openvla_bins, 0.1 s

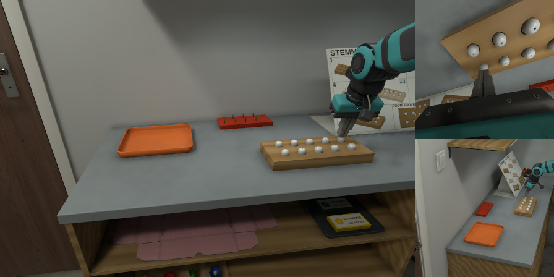R 396 -19 722, 5 70 72, -100 1 6, 1. Camera 1155, -3 -90 -43

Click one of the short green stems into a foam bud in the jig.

128 126 127 128 128 128 0
